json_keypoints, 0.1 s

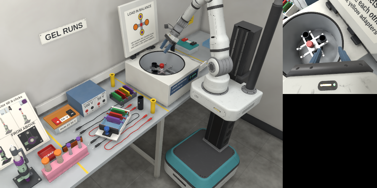R 69 -456 225, 53 -20 -82, -36 -93 0, 56. Base. Camera 1206 674 1117, -49 -60 -63, -77 64 0
{"arm": {"points": [5.0, -431.5, 323.5, 82.4, -420.4, 224.9, 55.1, -491.5, 224.9]}, "base": [0.0, 0.0, 0.000]}

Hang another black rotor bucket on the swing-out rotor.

{"arm": {"points": [-40.9, -451.9, 326.0, 36.7, -447.6, 226.9, 2.9, -515.9, 226.8]}}
